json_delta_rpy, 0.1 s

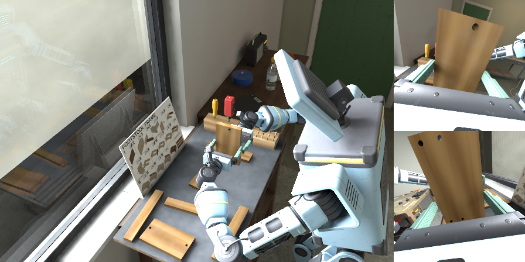R 455 -28 1067, 6 100 0, 100 -6 -1, 110. L 458 8 1095, -1 -100 0, -100 1 1, 110. Base. Camera 47 1059 2078, 36 -69 -62, -90 -44 -4

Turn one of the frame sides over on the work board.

{"right": {"position": {"x": 0.5, "y": -0.4, "z": -0.4}}, "left": {"grip": 0.91}}
